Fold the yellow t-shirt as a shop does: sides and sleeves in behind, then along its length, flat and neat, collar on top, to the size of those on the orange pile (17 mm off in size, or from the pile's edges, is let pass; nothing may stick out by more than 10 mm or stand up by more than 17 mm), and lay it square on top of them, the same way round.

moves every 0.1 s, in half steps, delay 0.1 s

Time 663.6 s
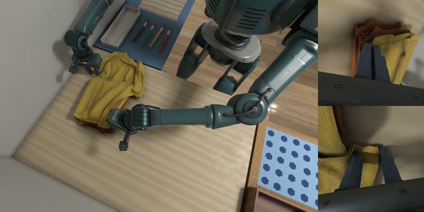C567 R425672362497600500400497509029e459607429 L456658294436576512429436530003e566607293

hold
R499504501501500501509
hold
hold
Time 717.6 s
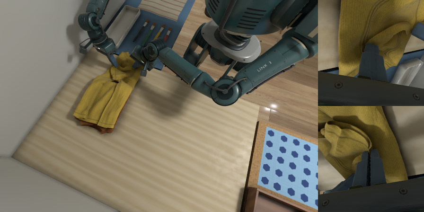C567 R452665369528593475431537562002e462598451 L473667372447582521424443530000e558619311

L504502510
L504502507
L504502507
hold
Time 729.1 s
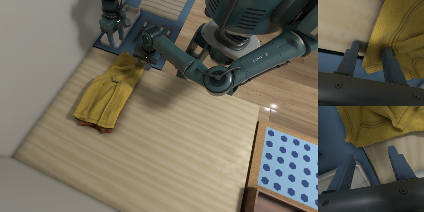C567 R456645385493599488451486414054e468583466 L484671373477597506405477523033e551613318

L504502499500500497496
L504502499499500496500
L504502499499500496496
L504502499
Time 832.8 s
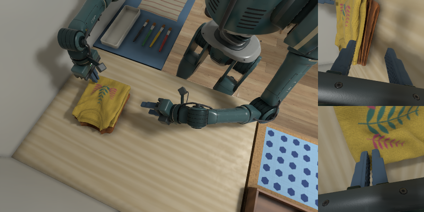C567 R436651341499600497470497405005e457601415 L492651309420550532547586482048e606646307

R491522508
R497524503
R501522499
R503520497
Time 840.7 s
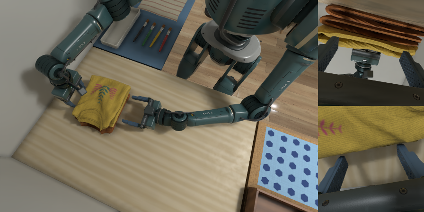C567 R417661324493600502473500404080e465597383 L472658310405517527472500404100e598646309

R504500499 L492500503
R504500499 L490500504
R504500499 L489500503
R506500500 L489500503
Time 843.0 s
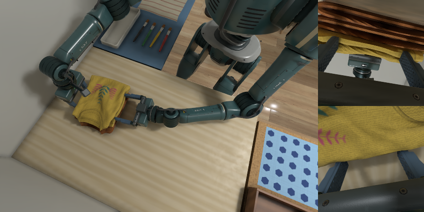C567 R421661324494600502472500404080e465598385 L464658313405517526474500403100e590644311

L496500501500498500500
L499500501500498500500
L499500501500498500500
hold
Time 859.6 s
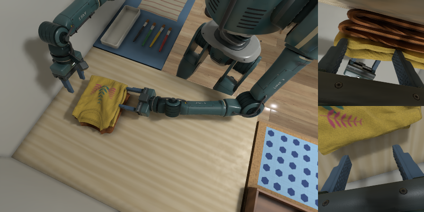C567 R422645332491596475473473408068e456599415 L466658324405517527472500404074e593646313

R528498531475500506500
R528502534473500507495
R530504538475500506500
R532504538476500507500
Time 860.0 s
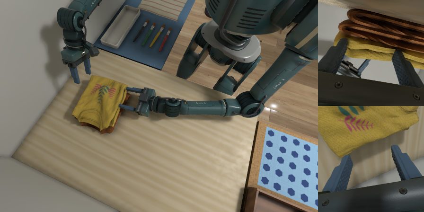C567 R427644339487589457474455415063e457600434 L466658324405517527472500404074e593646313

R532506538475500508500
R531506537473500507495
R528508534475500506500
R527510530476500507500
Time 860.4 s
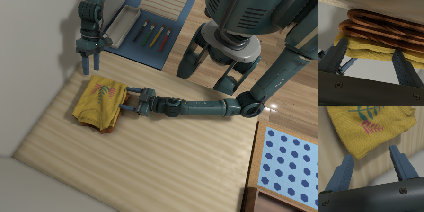C567 R434645347481579441477438425058e462597452 L466658324405517527472500404074e593646313

R521512524475500508500
R515512516473500507495
R511516509473500507500
R508522503476500507500
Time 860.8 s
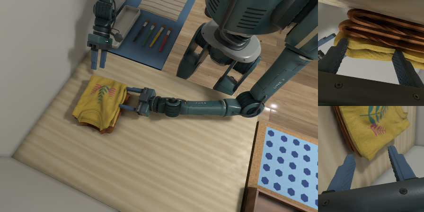C567 R438647352477565427481424438053e466591463 L466658324405517527472500404074e593646313

R510530496477500506500
R510532493480500506497
R507528493486500506500
R503520497492500503500
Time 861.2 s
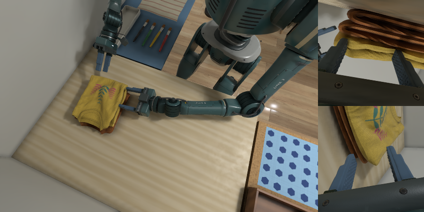C567 R440653352474551418485414452050e469595465 L466658324405517527472500404074e593646313

R499510499496500501500
hold
hold
hold
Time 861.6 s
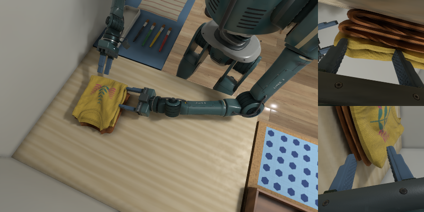C567 R441655352474547416486412455050e470600465 L466658324405517527472500404074e593646313

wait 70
R500500497
R499502493500500500497e503514497
R497504492
R496504490
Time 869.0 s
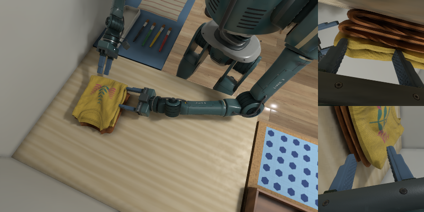C567 R441656351474547416486412455050e470601465 L466658324405517527472500404074e593646313

R494502489
R496504490
R499504490
R497504489e503518494
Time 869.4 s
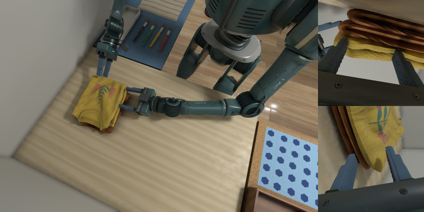C567 R440657348474547416486412455047e470603463 L466658324405517527472500404074e593646313

R496504490e504520496
R497504494e503512497
R499502496e503508497
Re501504499
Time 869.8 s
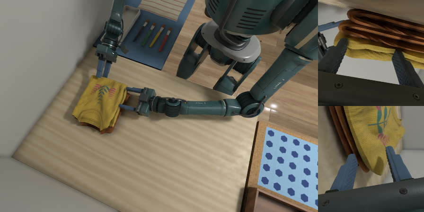C567 R439657347474547416486412455047e470606462 L466658324405517527472500404074e593646313

hold
hold
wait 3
R499500501500502500493
hold
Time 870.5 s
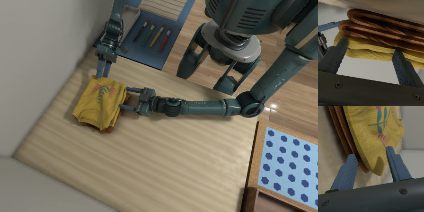C567 R439657346474547416486412455047e471607462 L466658324405517527472500404074e593646313

R500500500499500501487
R499498499
R499498499500500500493
R499498499e503506500
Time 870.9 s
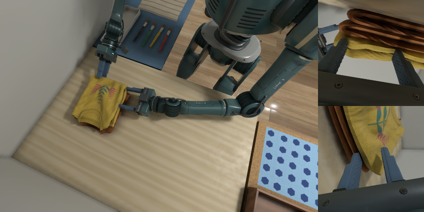C567 R439657347473546416486411456033e471607462 L466658324405517527472500404074e593646313

R499498499500500500493
R499500496
R497500494500500500494
R499502496
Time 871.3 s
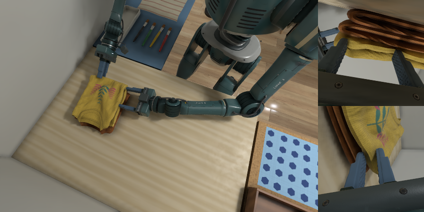C567 R438657346473547416486412456018e471608462 L466658324405517527472500404074e593646313

R497504497500500500496
R499506499
R499506499500500500497
hold
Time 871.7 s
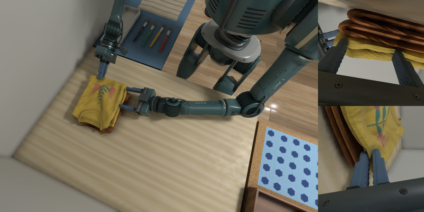C567 R438658345473547416486412456007e471609461 L466658324405517527472500404074e593646313

R500504500
hold
hold
R500500500500500500509
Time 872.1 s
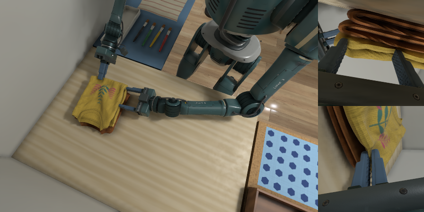C567 R438658345473547416486412456004e471609461 L466658324405517527472500404074e593646313

hold
hold
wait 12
R497498500
R497496500
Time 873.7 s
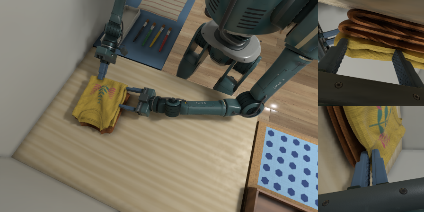C567 R438658345473547416486412456005e471609461 L466658324405517527472500404074e593646313

R496494501
R496496501
R496498501
R494500503
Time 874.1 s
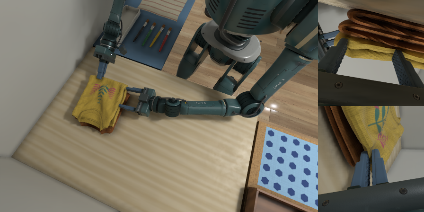C567 R437657346473547416486411456005e471608461 L466658324405517527472500404074e593646313

R494502503
R496504501
R496504501
hold
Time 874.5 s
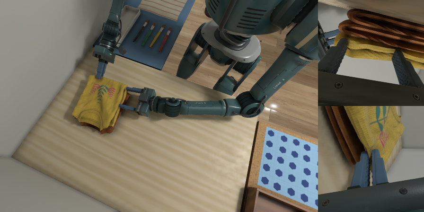C567 R436658346473547416486412456005e470608461 L466658324405517527472500404074e593646313

R497502500
hold
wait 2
R500498500501500499510
R499496499501500499513
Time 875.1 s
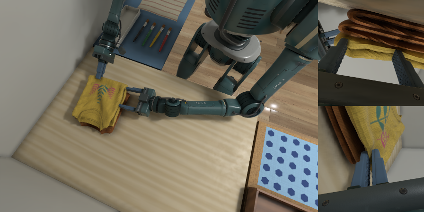C567 R436658346473547416486411456005e470608461 L466658324405517527472500404074e593646313

R499494499
R501494499500500500508
R501494501
R501496504501500501507
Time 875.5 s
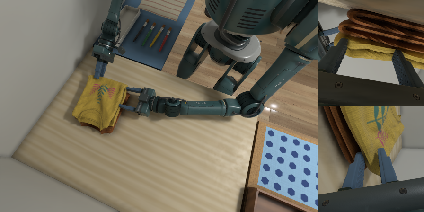C567 R436657346473547416485412455026e470607461 L466658324405517527472500404074e593646313

R503498506
R503500506500500500507
R503500506
R503500508500500500505
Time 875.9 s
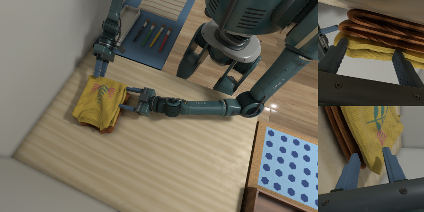C567 R436656347473547416486412455040e470606462 L466658324405517527472500404074e593646313

R504500510
R506500511500500500505
R506496514
R507492516
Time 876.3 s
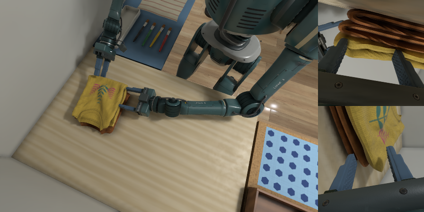C567 R437656349473548416486412455050e471605463 L466658324405517527472500404074e593646313

R506490514
R506492511
hold
hold
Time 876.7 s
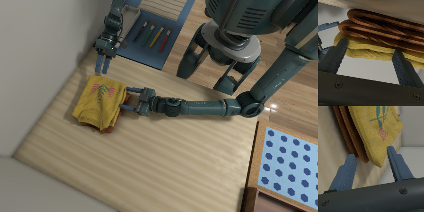C567 R438655352473547416486412455050e472602466 L466658324405517527472500404074e593646313

hold
R503494500504496496503 L504500499
R506486503509494494507 L510500499
R507476507514492492500e483450497 L516500496
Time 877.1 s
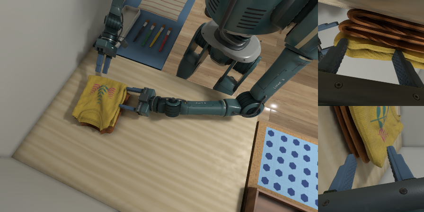C567 R439654352475549416485413454053e471600466 L466658324405517527472500404074e593646313

R511472506518490487506 L520500494500500497500
R513466501520488486500 L520500494
R513462496518488485508 L517500494501500499503
R513460490517488483500 L516500493
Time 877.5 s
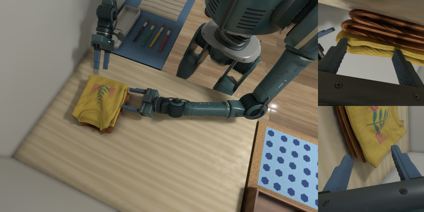C567 R441648353484560422483420442063e468591465 L470658323405518527472500404074e597647311

R510456484517488483507 L514498494
R507452479517490483500 L511498494499500499500
R506450475518490482508 L510498496
R504452473518490482500 L511496494
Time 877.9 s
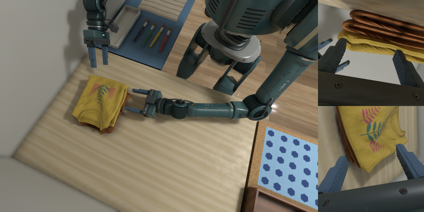C567 R443639350499571429479431431078e465593461 L473658321406519527473500404077e600647310

R506450472517490483506 L511498492
R509452472517490483500 L513496490500500497500
R507452470518490482506 L514496489500500497503
R507454470517492480500 L517494486500500497500
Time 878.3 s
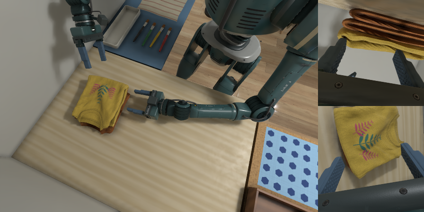C567 R444628344514578439476443421092e460598448 L475657320406520527472500404077e602647309

R509454469516492482506 L517494483499502496500
R511456466516492482500 L518492482
R511456466516492482504 L520490480499500496500
R510460468514494483500 L520492480
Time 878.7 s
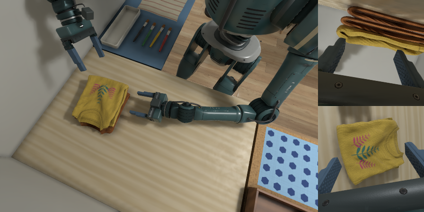C567 R447618337529582450475457414104e456598431 L479656316406522528472500404080e606646306

R509468472511494486500 L516492482e514498494
R507478479510496490500 L511494486499500499500e510498499
R503484486507498493500 L509496492
R501492493
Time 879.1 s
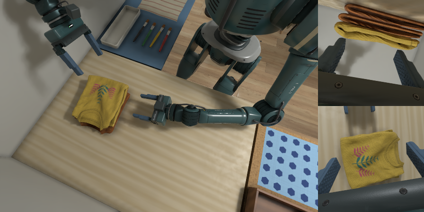C567 R449611331540582460474468409108e455594417 L483654313407524527472500404080e609645304

L501500499
hold
hold
R486508497501500504500
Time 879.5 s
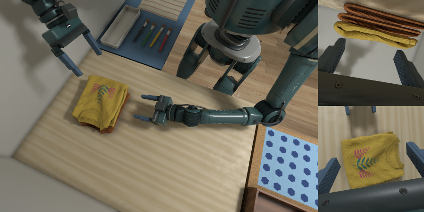C567 R449610330541582461474469408108e455593415 L483654312407524527472500404080e609645304

R472518494506500509495 L497500497500502500503
R459528490510500513500 L494500494501502501500
R449536488514500517492 L492500494501502501500
R446542488515502518500 L492500494500502503500
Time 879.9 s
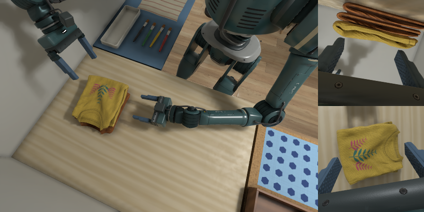C567 R442614329536587465476473407100e455592412 L483654311407524528471500404083e609645303

R448544490514502520496 L492500494501504504500
R451546490514502520500 L490502493
R453546490514502520495 L489504491500502503504
R458546491514502520500 L487504493500502503500
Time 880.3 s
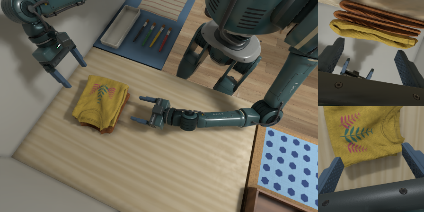C567 R431624327523594475478480404091e456590404 L480654310407522530469500405083e606644304

R459546493514500520496 L487504493501504501500
R462548493514500520500 L486502491501504501500
R466548491513502518496 L486504491501502504500
R470550493513502518500 L484504490501502504500
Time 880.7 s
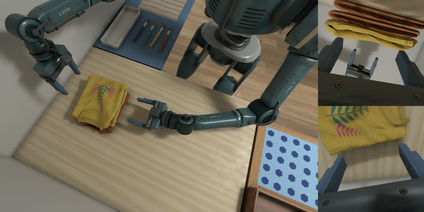C567 R423634325509598485480487403082e458590397 L478655308408520533467500406087e603644304

R473550493514502520500 L484506490501504501505
R479552493514500517500 L483504489500504503500
R483552491511500511500 L482506493501504504508
R484554493508500509500 L479506496503504506500
